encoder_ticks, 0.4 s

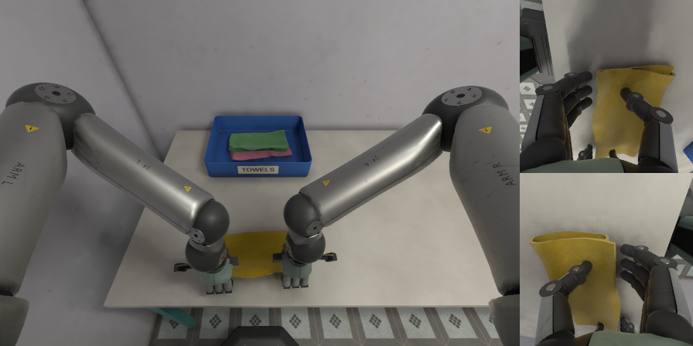R joints 96 17 -123 131 -64 -23 16, 341 -89 34, 13 0 -99, -99 -6 -13, 42, tips 0 -31 145, 23 29 147, 0 29 147, -23 29 147. L joints 97 17 -126 135 -64 -25 26, 329 106 33, 14 1 -99, 99 6 14, 42, tips 0 30 145, 23 -29 147, 0 -29 147, -23 -29 147. Torso joints 743. Base. Head 0 48. Camera 134 0 668, 67 0 -75, 0 -100 0
3142,2241,647,3544,1317,1790,2232,42,0,-31,145,23,29,147,0,29,147,-23,29,147,3155,2239,616,3579,1322,1764,2340,42,0,30,145,23,-29,147,0,-29,147,-23,-29,147,743,0,0,2048,2047,2594

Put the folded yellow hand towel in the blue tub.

3134,2236,627,3528,1340,1769,2210,37,0,-28,145,23,27,147,0,27,147,-23,27,147,3139,2237,606,3559,1329,1751,2327,38,0,27,145,23,-27,147,0,-27,147,-23,-26,147,742,0,0,2048,2047,2594
